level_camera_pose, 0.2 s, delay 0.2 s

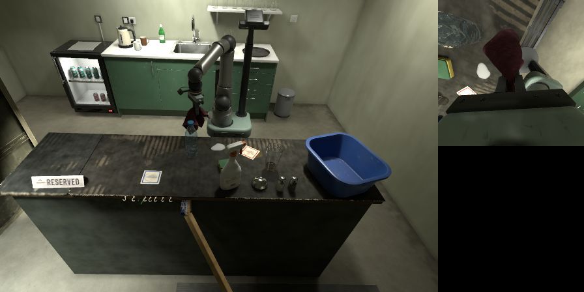R -107 743 1206, 0 100 0, -50 0 86, 13. Base. Camera 934, 2 64 77, 100 -4 0
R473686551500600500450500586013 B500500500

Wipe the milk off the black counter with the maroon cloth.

R473686551500600500449500586007 B500564500
